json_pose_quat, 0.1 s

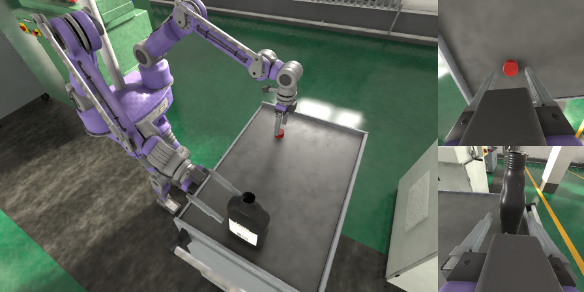R 661 -284 944, 94 -4 -35, -5 -100 0, 80. L 651 149 871, 0 0 -100, -4 -100 0, 63. Camera 835 -537 1542, -39 54 -75, 85 52 -7
{"right": {"position": [0.661, -0.284, 0.944], "rotation": [0.014, 0.820, -0.018, 0.572], "gripper": 0.080}, "left": {"position": [0.651, 0.149, 0.871], "rotation": [0.001, -1.000, 0.022, -0.001], "gripper": 0.063}}

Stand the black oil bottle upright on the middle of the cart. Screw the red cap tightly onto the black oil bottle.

{"right": {"position": [0.697, -0.286, 0.944], "rotation": [0.014, 0.820, -0.019, 0.571]}, "left": {"position": [0.651, 0.150, 0.856]}}
